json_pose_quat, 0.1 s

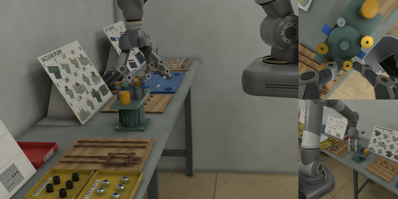R 523 189 185, 0 0 -100, -69 -73 0, 20, tips 0 -24 176, 30 108 169, 0 19 178, -30 108 169. Base. Camera -161 1557 541, 41 -87 -27, -91 -41 -6
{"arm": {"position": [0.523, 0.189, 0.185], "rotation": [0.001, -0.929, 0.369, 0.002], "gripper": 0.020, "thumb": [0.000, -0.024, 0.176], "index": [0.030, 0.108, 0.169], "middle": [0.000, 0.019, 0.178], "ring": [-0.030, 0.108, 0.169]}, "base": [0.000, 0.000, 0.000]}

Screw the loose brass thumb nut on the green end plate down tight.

{"arm": {"position": [0.523, 0.189, 0.186], "rotation": [0.001, -0.834, 0.552, 0.001], "gripper": 0.018}}
